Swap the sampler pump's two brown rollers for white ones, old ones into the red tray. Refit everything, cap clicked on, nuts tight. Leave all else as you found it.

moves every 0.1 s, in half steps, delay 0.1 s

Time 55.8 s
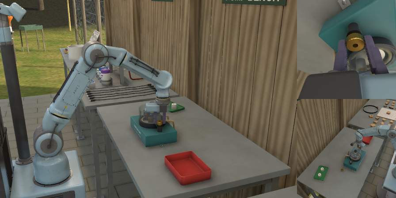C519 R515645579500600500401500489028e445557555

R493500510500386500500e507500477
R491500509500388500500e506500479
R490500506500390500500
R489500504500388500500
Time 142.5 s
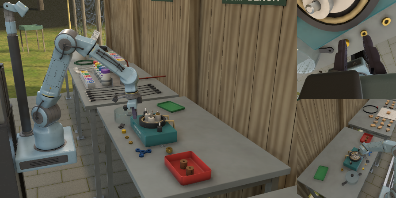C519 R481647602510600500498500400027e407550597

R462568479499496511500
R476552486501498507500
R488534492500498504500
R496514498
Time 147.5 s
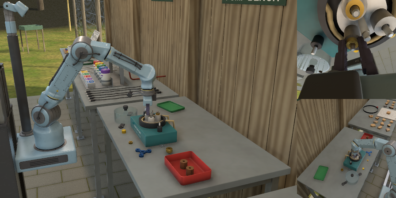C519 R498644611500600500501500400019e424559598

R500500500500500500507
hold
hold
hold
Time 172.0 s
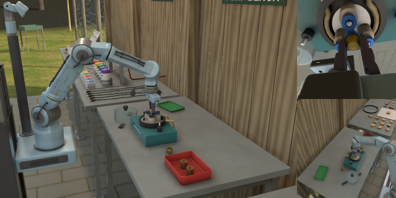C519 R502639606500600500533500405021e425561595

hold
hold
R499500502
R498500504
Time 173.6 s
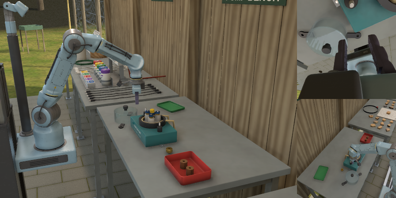C519 R482636634500600500503500400035e412551607

R444526575500524500500
R449526571500522500500
R456524561502518501500
R466518546502514501500
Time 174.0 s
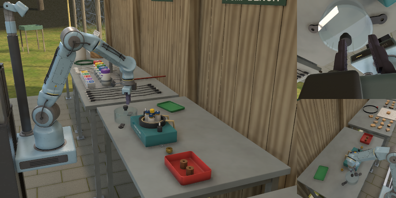C519 R470642650500600500487500401035e409549615

R479510528500508500500
hold
hold
hold
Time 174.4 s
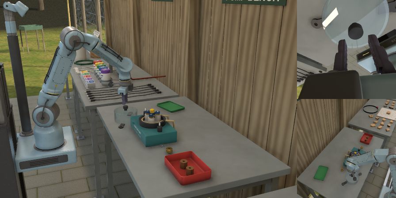C519 R466644655500600500482500402035e408549617

hold
R503508499e510504494
R504516497
R504524497
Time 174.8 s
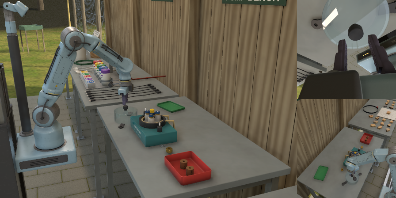C519 R467645655500600500482500402035e409549617

R500528500
R500530500
R498528499500500500494
R499516497
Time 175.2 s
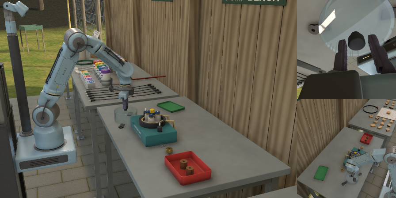C519 R467651655500600500482500402035e412551617

R501504494
hold
hold
R500500500500502500490
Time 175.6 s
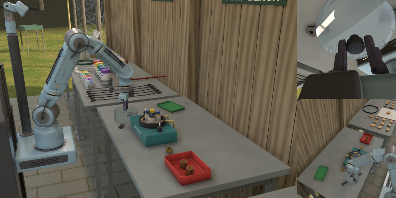C519 R467653654500600500482500402029e413552617

hold
hold
hold
hold
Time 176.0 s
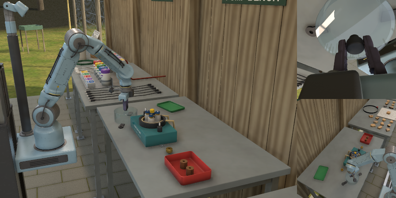C519 R467653654500600500481500402027e413552617

R500500500500500500490
hold
hold
R500476500
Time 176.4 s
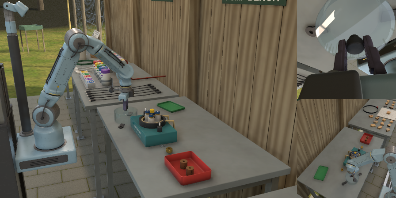C519 R467653654500600500481500402027e413552617

R502450496500498500500
R509424487500494500500
R519408476499492502500
R527400464500490500500
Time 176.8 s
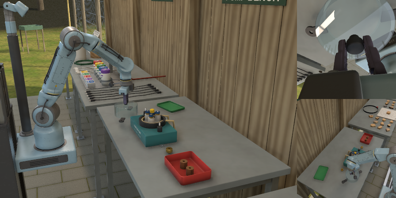C519 R468640652500600500484500401027e408549616

R532408458500486500500
R538414450500484500500
R543418445500482500500
R543424441500482500500
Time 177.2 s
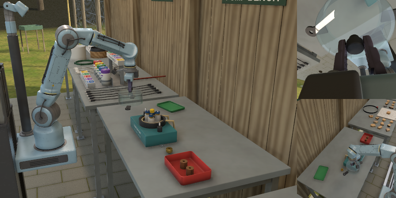C519 R476620642500600500494500400027e403547613

R548428435500480500500
R552438432500478500500e528514471
R556446429500476500500
R559458422500476500500
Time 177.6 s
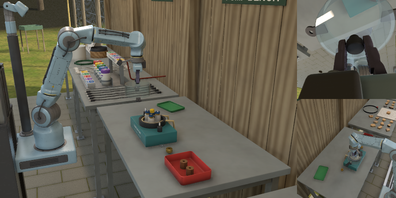C519 R487606628500600500510500401027e406548608

R559474422500476500500
R553502430500478500500
R544528444500480500500
R532556458498486499500
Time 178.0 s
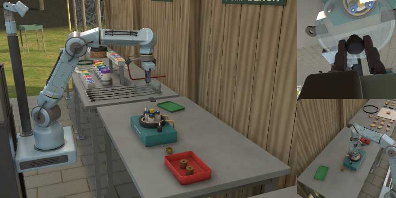C519 R498603612499600500527500404027e416554602

R521574472498492499500
R509574487
R502562496
R499552502
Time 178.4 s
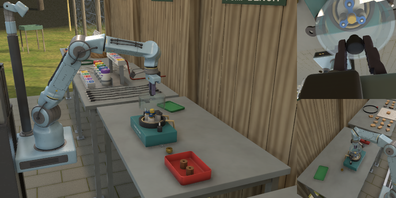C519 R502618606500600500533500405027e421557598

R499538502
R498522499
hold
hold
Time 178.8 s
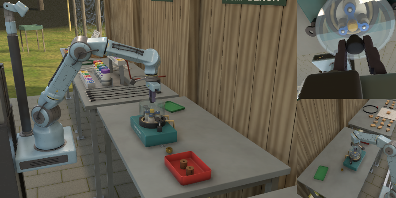C519 R502625607500600500533500405027e422558597

hold
R502500501
R502504501
R502516501
R500526500e505504489
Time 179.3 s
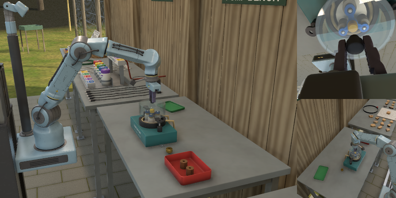C519 R503626607500600499533500405027e422558597

R500526500
R498522499
R500512500501500498500
R500502500
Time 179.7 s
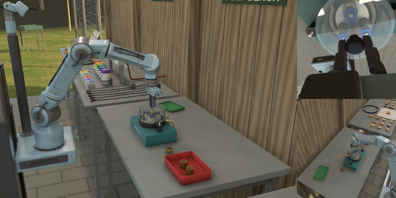C519 R502632607500600500533500405027e424559595

R500498500500500500500
hold
hold
R500500500500500500510
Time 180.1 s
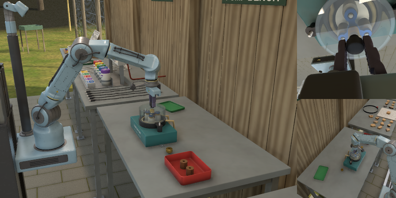C519 R502632607500600500533500405027e424559595

R500500500500500500507
hold
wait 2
R499498502
R498496504
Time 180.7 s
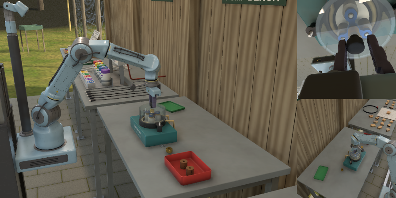C519 R502632607500600500533500405034e424559595

R498480504
R499464502500498500503
R501454494500494500500
R504456482500488500500
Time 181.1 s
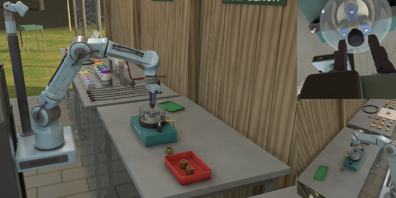C519 R502626607500600500534500406037e423558596

R511474461500474500500
R518496442500460500500
R522522426502450501500
R524540416500444500500
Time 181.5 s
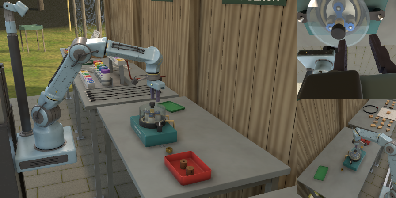C519 R505622598500600500554500416037e423559593

R526552412500442500500
R523558418500442500500
R522562420500444500500
R522566421500448500500e526550444
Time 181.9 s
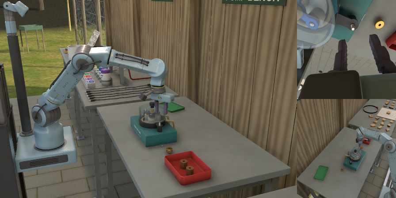C519 R510634579500600500585500447037e429567582

R522568426500450500500e526554444
R521570428500450500500
R520570434500452500500
R517570439500458500500
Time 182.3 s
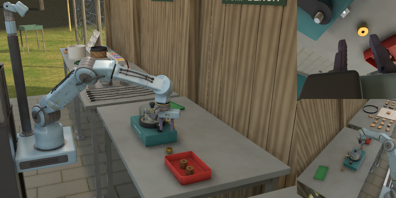C519 R515649563499600500598501482037e434578571

R513560455498470499500
R509542473498482499500
R503522490
hold
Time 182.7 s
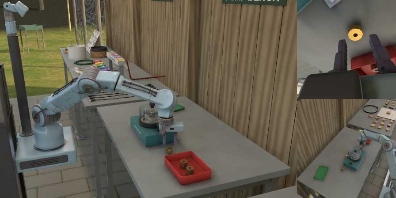C519 R517660554499600500600501502037e438587564

hold
hold
R499508497
R499516497
R499522497
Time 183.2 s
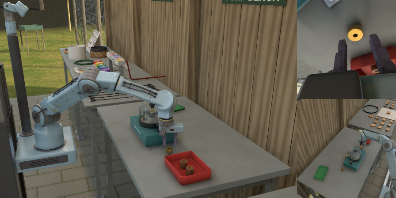C519 R517661554500600500600500502037e438588564

R498526499
R500526500
R500522500501500498494
R504512500
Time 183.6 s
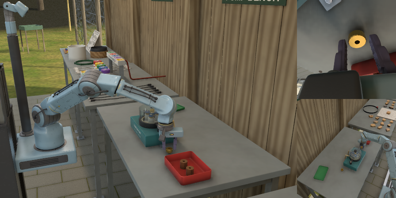C519 R517666554500600500600501501037e439590563

R505504498
hold
hold
R500500500500500500490
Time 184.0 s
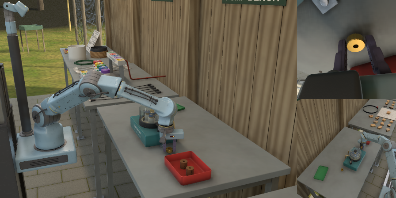C519 R517668554500600500600500501031e440591562

hold
hold
hold
hold
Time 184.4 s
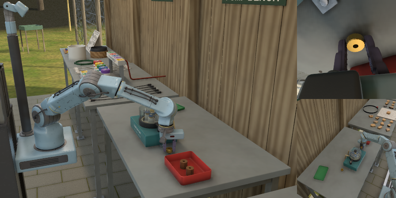C519 R517668554500600500600500502029e440591562

R500500500500500500490
hold
hold
R498480504500496500500
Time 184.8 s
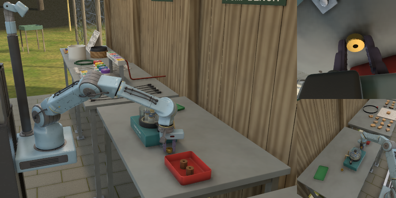C519 R517668554500600500600500502028e440591562

R497458510500490500500
R493436523500480500500
R487424536500468500500
R481418546500458500500
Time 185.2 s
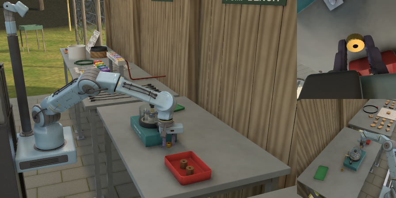C519 R517660556500600500600500510028e438587564

R481420551499452502500e473456518
R480424553501450503500
R479428555502448501500
R482444549500454500500
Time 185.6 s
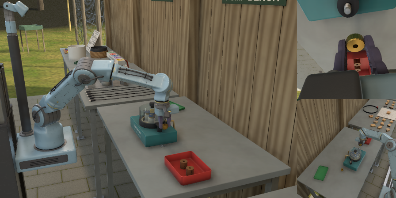C519 R513643567500600500590500543028e432577569

R485464539500462500500
R490490524502476501500
R496506512500488500500
R500510504
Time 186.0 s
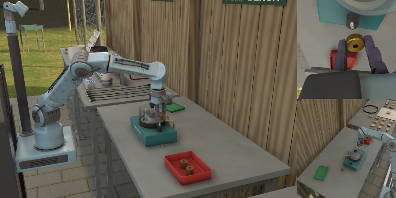C519 R509634576500600500574500567028e428571572

hold
hold
hold
R499502497
R496504496
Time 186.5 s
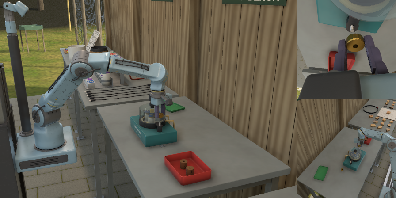C519 R509636576500600500573500568028e428571572

R496514496
R498520499
R502526501
R500524500
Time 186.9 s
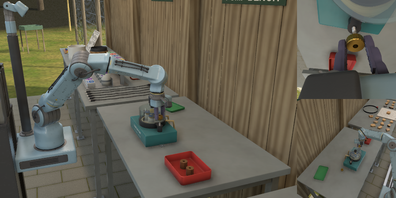C519 R509638575500600500573500568028e428572571

R500522500
R500518500
R500514500
R500504500
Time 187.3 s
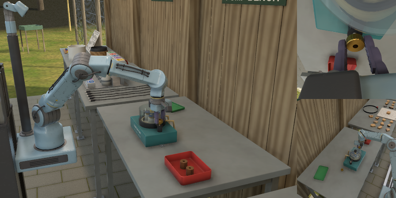C519 R509643576500600500573500568028e429573570

hold
hold
R497500501500532500500
R496500504500564500500
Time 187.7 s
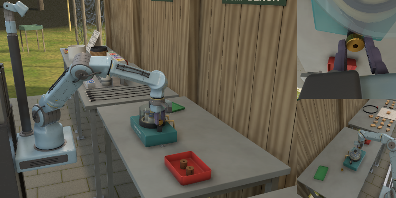C519 R509644576500600500575500566028e429573570

R496500507500586500500e499492515
R496500509500596500500e498492517
R499500511500602500500e500490522
R502500510500604500500
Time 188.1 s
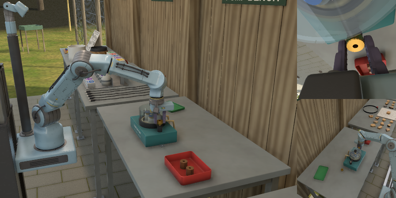C519 R508644578500600500600500507028e429571573

R504500509500602500500
R505500507500602500500
R508500506498604499500
R511500505498606499500
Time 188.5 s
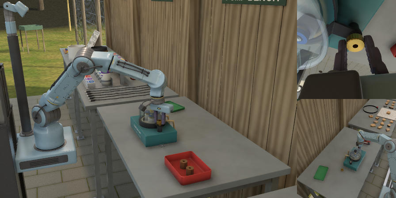C519 R509644581500600501576500435028e430569579

R512500504500608500500
R513500500498608499500e512500521
R514500498498608499500
R513500496500608500500
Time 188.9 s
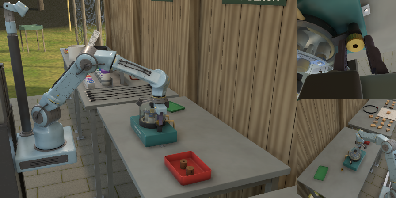C519 R511644582500600501506501400028e432569585

R513500493498610499500
R512498490498612499500
R511498487500614500500
R510498485500614500500
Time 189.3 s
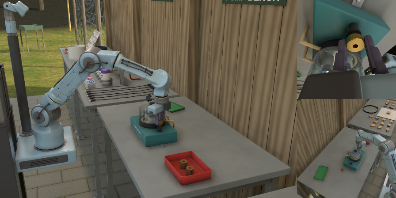C519 R514644581500600500430500428028e435569591

R506498483500614500500e510506516
R504498482500614500500e508506515
R500498482500612500500e507504517
R497498483500610500500e506502519
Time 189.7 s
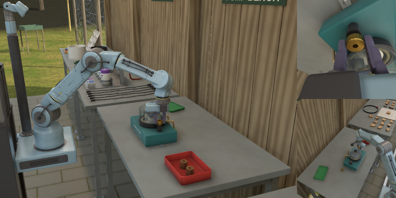C519 R515644578500600500400500506028e437571595

R495498484500612500500e505500521
R492498485499614502500e504498522
R491498487499612502500e502498523
R490498488500606500500
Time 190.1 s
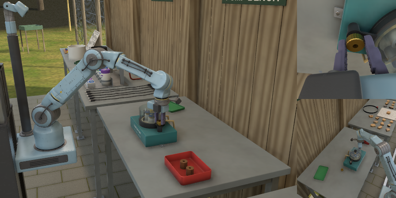C519 R514645576500600500438500578028e438571600

R491498491500582500500
R495498493500554500510
R498498495500526500507
R499500497500508500500
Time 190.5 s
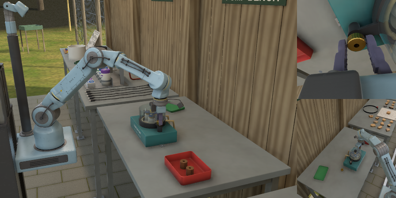C519 R512644574500600500487500599036e439570604

R499500502
hold
hold
hold
R505500498500468500500
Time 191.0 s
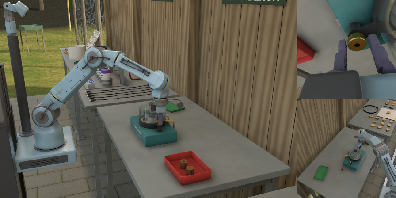C519 R512644574500600500488500599035e438570604

R510500498500434500500
R513502500500412500500
R514500507500396500500
R512500513500388500500
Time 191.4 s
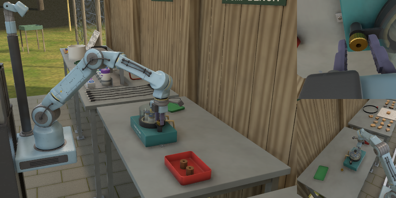C519 R514644574500600500449500586035e439571601

R508500515499388502500
R505500516500386500500e495500475
R504500515500386500500e493498474
R499500515500390500500e493498479
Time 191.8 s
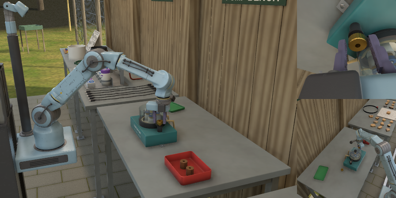C519 R516644577500600500402500519035e438571596

R496502518500388500500e491496482
R491500513500386500500e487494480
R489500513500388500500e487492480
R487500512500390500500e486492479
